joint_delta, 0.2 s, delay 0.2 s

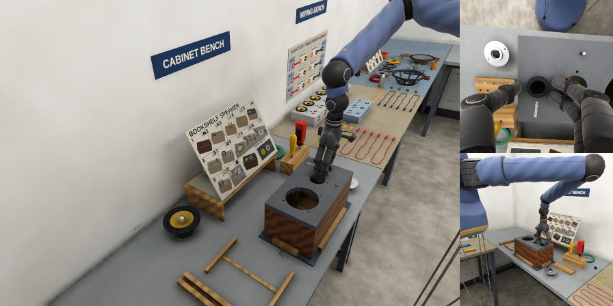R joints 100 59 -123 129 -67 -12 77, 538 -343 198, 1 0 -100, 20 98 0, 56, tips 0 -40 176, 15 39 178, -15 37 178. Torso joints 907. Base. Camera 437 629 890, 40 -73 -56, -90 -44 -6

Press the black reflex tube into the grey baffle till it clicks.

R506502503504494505503498t500503500i500499501m500499500 B500500500
